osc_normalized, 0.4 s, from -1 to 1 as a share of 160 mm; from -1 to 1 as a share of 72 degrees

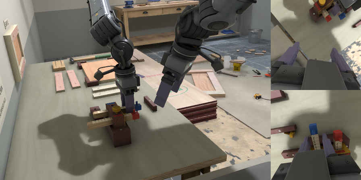R 255 29 77, -1 0 -100, -4 100 0, 38. L 184 213 190, 25 -25 -93, -71 -71 0, 94. Base. Camera 445 822 482, -25 -89 -38, -96 29 -6

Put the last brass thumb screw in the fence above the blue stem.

[0.017, -0.067, 0.225, 0.019, 0.052, -0.061, 0.56, 0.000, 0.000, 0.000, 0.000, 0.000, 0.000, -1.00, 0.000, 0.000, 0.000]
